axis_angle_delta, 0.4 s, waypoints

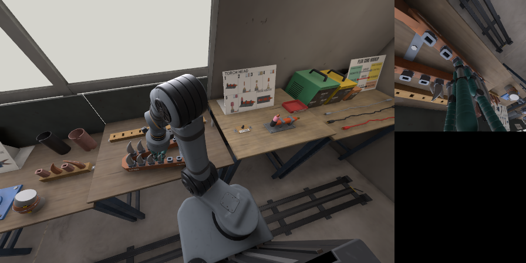R 408 248 102, 6 18 -98, -99 13 -4, 21. Base. Camera 14 148 729, 63 -17 -76, -27 -96 0

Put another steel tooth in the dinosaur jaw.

rotation: -0.93 0.17 -0.32 0.1; gripper: 3.6
base: 0.0 0.0 0.0
